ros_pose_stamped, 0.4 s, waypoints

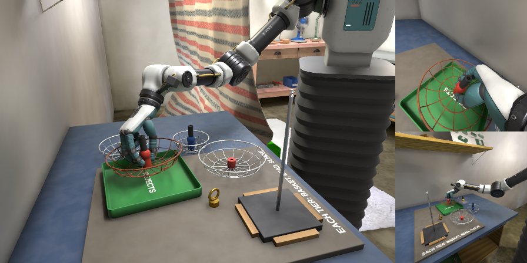R 589 -527 950, 21 31 -93, 82 -57 0, 15, tips 14 30 124, 24 61 125, 5 61 125, -10 43 56, -22 41 51. Base. Camera 1127 -207 1290, -87 -29 -40, -31 95 -2
pose: {position: {x: 0.5890, y: -0.5269, z: 0.9499}, orientation: {x: -0.869, y: -0.456, z: -0.168, w: 0.089}}
gripper: {position: 0.0155}
thumb: {thumb_x: 0.0140, thumb_y: 0.0304, thumb_z: 0.1237}
index: {index_x: 0.0242, index_y: 0.0612, index_z: 0.1251}
middle: {middle_x: 0.0054, middle_y: 0.0607, middle_z: 0.1249}
ring: {ring_x: -0.0102, ring_y: 0.0428, ring_z: 0.0561}
little: {little_x: -0.0218, little_y: 0.0414, little_z: 0.0509}
base: {forward: 0.0000, left: 0.0000, turn_left: 0.000}

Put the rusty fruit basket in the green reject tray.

pose: {position: {x: 0.5888, y: -0.5292, z: 0.9054}, orientation: {x: -0.870, y: -0.455, z: -0.168, w: 0.088}}
gripper: {position: 0.0008}
thumb: {thumb_x: 0.0159, thumb_y: 0.0448, thumb_z: 0.1196}
index: {index_x: 0.0227, index_y: 0.0537, index_z: 0.1227}
middle: {middle_x: 0.0054, middle_y: 0.0527, middle_z: 0.1215}
ring: {ring_x: -0.0103, ring_y: 0.0430, ring_z: 0.0560}
little: {little_x: -0.0214, little_y: 0.0412, little_z: 0.0510}
base: {forward: -0.0001, left: 0.0000, turn_left: 0.000}
